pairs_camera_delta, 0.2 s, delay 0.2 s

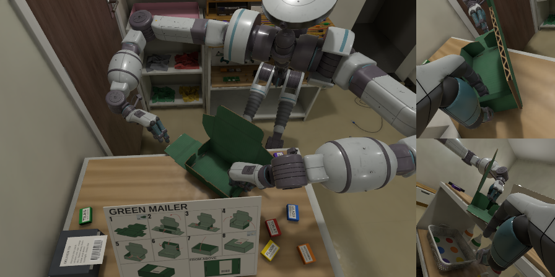R -198 2 1033, 48 77 42, 64 1 -77, 15, tips 21 33 153, 23 83 155, 8 54 93. L 117 169 841, 0 60 80, 91 32 -25, 2, tips 21 -40 153, 29 -68 153, 9 -56 78. Base. Camera 818, 1 -61 -79

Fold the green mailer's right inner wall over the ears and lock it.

R: position x=+7 y=+6 z=+6 rotation rx=-0.3 ry=+1.0 rz=+0.6 grip=+1 thumb thumb_x=+0 thumb_y=+0 thumb_z=+0 index index_x=+0 index_y=+0 index_z=+0 middle middle_x=+0 middle_y=+0 middle_z=+0 | L: position x=-9 y=-7 z=+10 rotation rx=-0.8 ry=+3.9 rz=+2.6 grip=+9 thumb thumb_x=+2 thumb_y=+5 thumb_z=-1 index index_x=-3 index_y=-13 index_z=+1 middle middle_x=+0 middle_y=+0 middle_z=+4 | base forward=+0 left=+0 turn_left=+0.0
